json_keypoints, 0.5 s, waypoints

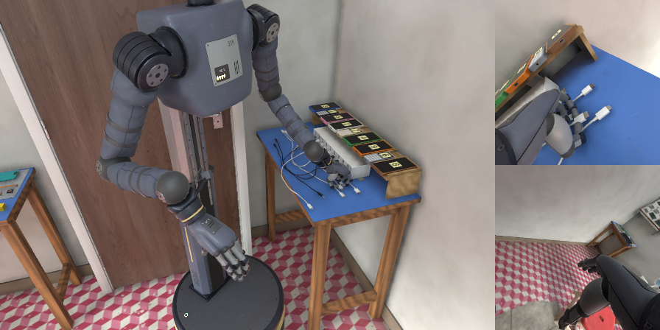R 340 -301 209, 0 0 -100, 99 17 0, 96, tips 15 -12 123, 21 106 124, 4 106 125, -13 107 122, -28 104 102. L 329 387 -4, 4 5 -100, -62 -78 -6, 2, tips 18 -34 106, 20 -58 108, 6 -44 68, -10 -40 60, -21 -39 54. Base. Camera 752 -673 830, -55 64 -54, 78 62 -5
{"right": {"points": [340.2, -300.7, 329.0, 282.8, -310.8, 209.2, 397.1, -291.0, 208.9], "thumb": [15.0, -12.1, 123.0], "index": [21.1, 105.7, 124.2], "middle": [3.9, 106.4, 125.3], "ring": [-12.6, 106.8, 121.6], "little": [-28.2, 104.4, 102.2]}, "left": {"points": [324.8, 381.1, 115.4, 322.2, 378.2, -5.1, 336.0, 395.7, -3.7], "thumb": [17.9, -33.6, 105.7], "index": [19.5, -58.3, 108.0], "middle": [6.3, -43.5, 67.9], "ring": [-9.6, -40.1, 59.8], "little": [-20.9, -39.5, 54.3]}, "base": [0.0, 0.0, 0.000]}

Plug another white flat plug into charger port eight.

{"right": {"points": [340.8, -300.0, 329.1, 283.3, -310.3, 209.2, 397.6, -290.4, 208.9], "thumb": [14.9, -12.0, 123.1], "index": [21.1, 105.6, 124.3], "middle": [3.9, 106.3, 125.3], "ring": [-12.6, 106.7, 121.6], "little": [-28.2, 104.3, 102.2]}, "left": {"points": [323.1, 382.1, 136.3, 322.2, 381.1, 15.9, 333.2, 397.9, 17.3], "thumb": [19.0, -49.7, 97.7], "index": [21.6, -42.3, 98.0], "middle": [6.3, -44.1, 64.0], "ring": [-9.6, -41.1, 57.4], "little": [-21.0, -40.5, 51.9]}}
